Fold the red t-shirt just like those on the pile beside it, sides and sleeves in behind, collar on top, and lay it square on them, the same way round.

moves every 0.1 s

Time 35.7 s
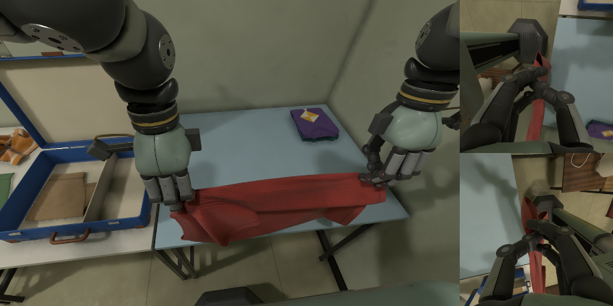C549 R569579304502598481512481403000t500502640i523494641m500512649r477497643e621499266 L476578293503598481488519597000t500496641i523508641m500487650r477507641e403490276 E493549

hold
hold
hold
hold
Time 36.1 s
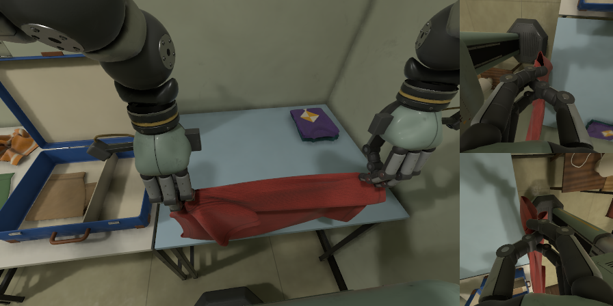C549 R569579304502598481512481403000t500502640i523494641m500512649r477497643e621499266 L476578293503598481488519597000t500496641i523508641m500487650r477507641e403490276 E493549

hold
hold
hold
hold
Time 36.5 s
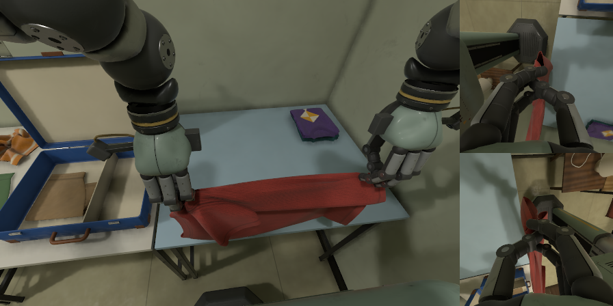C549 R569579304502598481512481403000t500502640i523494641m500512649r477497643e621499266 L476578293503598481488519597000t500496641i523508641m500487650r477507641e403490276 E493549

hold
hold
hold
hold
hold
